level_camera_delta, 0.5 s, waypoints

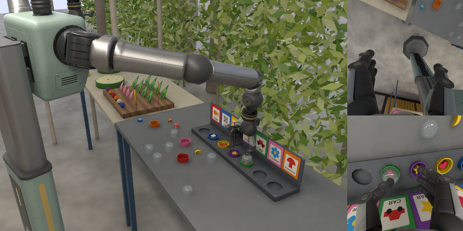R 274 698 1155, -7 99 13, -42 -14 90, 51, tips 0 -34 144, 23 34 147, 0 35 147, -23 35 147. L -448 320 1508, 0 100 -1, 69 -1 -73, 126, tips 0 76 145, 23 -74 147, 0 -74 147, -23 -74 147. Base. Camera 780, -1 43 90, 100 2 0

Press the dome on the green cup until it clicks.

R500496501501499501504t500495503i500500500m500500500r500500500 L503500501500500500500 B500500500
